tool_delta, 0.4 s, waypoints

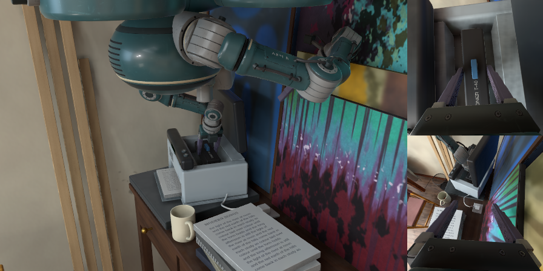R 253 337 1146, -45 75 48, 80 10 59, 80. L -3 628 1421, -12 87 48, 97 0 24, 55. Camera 796, -1 37 93, 100 3 0

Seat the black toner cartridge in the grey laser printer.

R500500500500500500500 L492503512500500500490
